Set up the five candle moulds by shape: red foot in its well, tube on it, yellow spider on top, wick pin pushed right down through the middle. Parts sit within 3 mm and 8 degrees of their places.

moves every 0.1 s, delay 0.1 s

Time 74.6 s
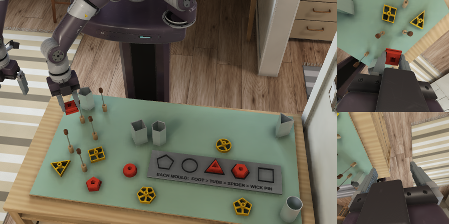C549 R362744487500600500401500515094e388635527 L417746468505599489408500460038e459652514

L501499501
hold
hold
B500506500
B500517500
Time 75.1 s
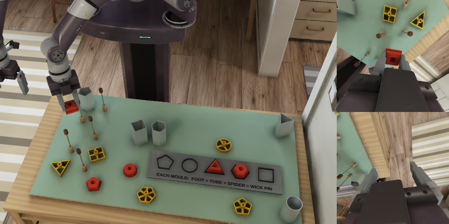C549 R362744487500600500401500515094e388635527 L417746468505599489408500460038e459652514

B500531500
B501542499
B501552499
B501559500
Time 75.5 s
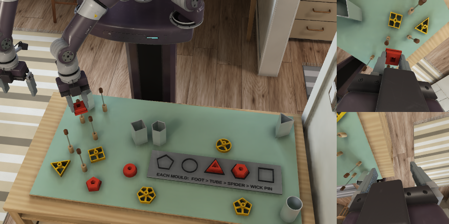C549 R373745486500600500401500515094e400635526 L428746467505599489408501460038e471652513

B500564500
B500566499
B501565499
B501563500
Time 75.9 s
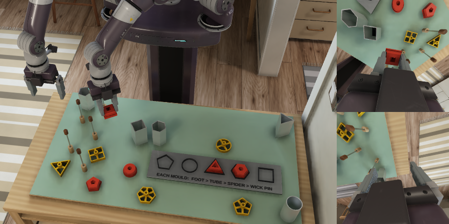C549 R399744482500600500401500515094e426635522 L455746463505599489408500461038e496652509

B501557500
B500549500
B500539499
B500527500
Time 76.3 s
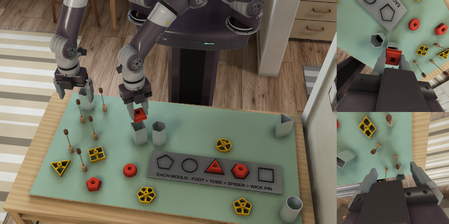C549 R424744478500600500401500515094e450635518 L479746459505599489408500461038e520652505

B500515500
hold
hold
hold
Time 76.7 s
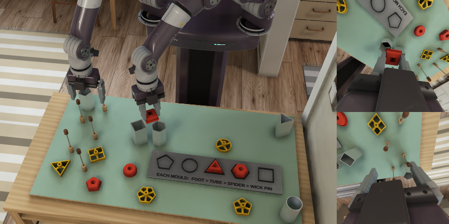C549 R432744477500600500401500515094e457635517 L487746458505599489408500461038e528652504

hold
hold
hold
hold
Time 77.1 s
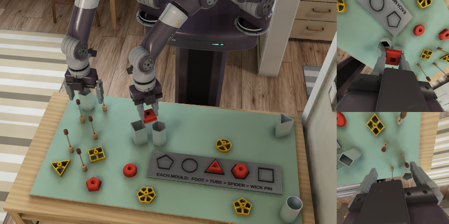C549 R431744477500600500401500515094e457635517 L486746458505599489408500461038e528652504

hold
hold
hold
R504495498 L507498499500501500500
